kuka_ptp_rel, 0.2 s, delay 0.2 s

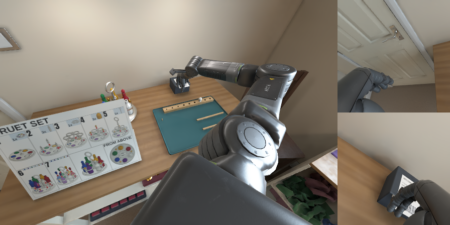R joints 105 99 -115 93 61 -49 45, 371 -654 117, 0 0 -100, 78 -63 0, 32, tips 15 23 124, 24 70 125, 6 70 125, -10 40 66, -21 39 60. L joints 98 29 -47 78 57 -108 33, 566 210 458, 0 0 -100, -100 0 0, 96, tips 15 12 123, 21 -106 124, 4 -106 125, -13 -107 122, -28 -104 102. Torso joints 311. Base. Head -54 46. Camera 52 -67 602, 39 -56 -73, -81 -59 2

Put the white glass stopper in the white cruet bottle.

R: PTP_REL {A1 -2.04, A2 4.86, A3 1.48, A4 -1.84, A5 4.97, A6 3.02, A7 -10.11}
R: GRIP(32.0)
L: PTP_REL {A1 0.05, A2 -0.01, A3 0.00, A4 -0.04, A5 0.01, A6 -0.01, A7 -0.02}
